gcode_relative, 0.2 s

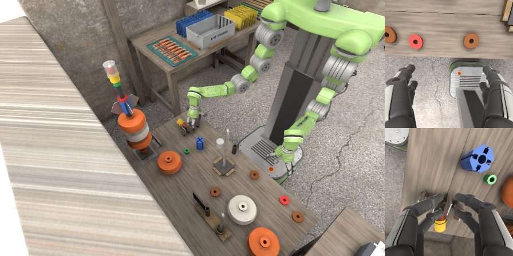R 538 -320 122, 9 0 -100, 93 35 8, 21, tips 19 -17 146, 18 19 146, -18 18 146, -18 -19 146. L 389 243 158, 0 0 -100, 0 -100 0, 126, tips 18 74 147, 18 -74 147, -18 -74 147, -18 74 147. Base. Camera 1093 457 1235, -36 -52 -77, -78 62 -6

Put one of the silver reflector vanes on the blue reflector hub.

T1 G91 G1 X11.6 Y-37.1 Z-13.0 A0.6 B3.4 C-12.8 S19.4
T1 M100 (thumb) -1.0 -1.0 0.0
T1 M100 (index) 0.0 1.9 0.9
T1 M100 (middle) 0.0 1.1 0.0
T1 M100 (ring) 0.0 -0.4 -0.1
T2 G91 G1 X0.2 Y-0.4 Z0.0
